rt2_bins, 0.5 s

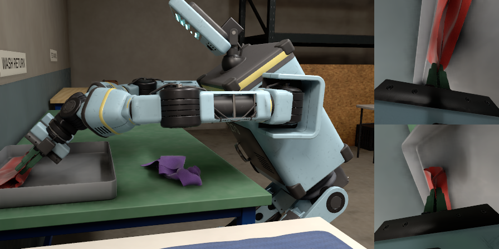R 799 -45 52, 72 1 -69, -69 -1 -72, 3. L 797 159 55, 72 1 -69, -69 -2 -72, 4. Base. Camera 589 1189 339, -23 -96 -17, -97 23 1

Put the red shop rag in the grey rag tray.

0 102 128 112 129 146 128 252 102 128 111 128 146 128 243 128 128 128
